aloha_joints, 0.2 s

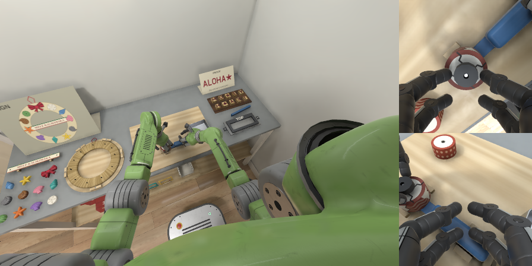R joints 0 -33 66 48 54 -58 47, 545 -79 62, 55 47 -69, 65 -76 0, 6, tips 18 -11 147, 18 11 146, -18 11 147, -18 -11 147. L joints -19 -2 63 28 146 108 -148, 517 48 64, 0 0 -100, -68 -73 0, 33, tips 18 25 146, 18 -25 147, -18 -24 146, -18 25 146. Torso joints 792. Base. Camera 96 -23 824, 50 -17 -85, -33 -94 0
[-0.329, -0.042, 1.095, 0.496, 2.544, 1.878, -2.590, 0.26, 0.018, 0.025, 0.146, 0.018, -0.025, 0.147, -0.018, -0.024, 0.146, -0.018, 0.025, 0.146, -0.001, -0.583, 1.159, 0.843, 0.941, -1.008, 0.826, 0.05, 0.018, -0.011, 0.147, 0.018, 0.011, 0.146, -0.018, 0.011, 0.147, -0.018, -0.011, 0.147, 0.792, 0.000, 0.000, 0.000]

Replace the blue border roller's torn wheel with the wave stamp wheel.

[-0.329, -0.035, 1.089, 0.493, 2.544, 1.877, -2.586, 0.26, 0.018, 0.025, 0.147, 0.018, -0.024, 0.146, -0.018, -0.024, 0.147, -0.018, 0.025, 0.146, -0.002, -0.578, 1.151, 0.837, 0.941, -1.003, 0.822, 0.05, 0.018, -0.011, 0.147, 0.018, 0.011, 0.146, -0.018, 0.013, 0.147, -0.018, -0.012, 0.147, 0.792, 0.000, 0.000, 0.000]
